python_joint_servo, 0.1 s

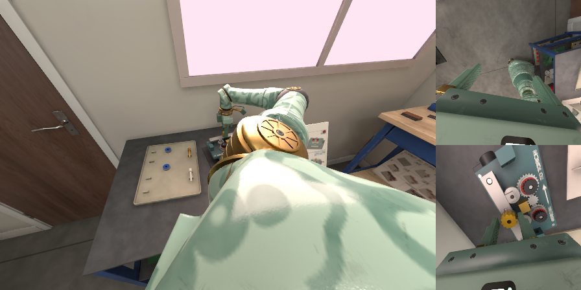R joints 112 112 -119 82 -122 92 -78, 197 -697 114, 0 0 -100, -39 92 -1, 40. L joints 134 52 -111 88 159 -127 80, 466 334 425, 1 0 -100, 0 -100 0, 110. Torso joints 401. Base. Head -74 42. Camera 68 -81 595, 20 -71 -67, -96 -27 0
right.servo_j([1.955, 1.959, -2.071, 1.439, -2.136, 1.598, -1.360])
right.gripper.move(0.040)
left.servo_j([2.341, 0.900, -1.936, 1.533, 2.768, -2.222, 1.389])
left.gripper.move(0.110)
torso.move(0.401)
base.move(0.000, 0.000, 0.000)
head.move(-1.300, 0.739)

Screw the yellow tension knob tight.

right.servo_j([1.854, 1.942, -2.021, 1.438, -2.067, 1.548, -1.812])
left.servo_j([2.347, 0.898, -1.938, 1.530, 2.775, -2.228, 1.391])
torso.move(0.399)
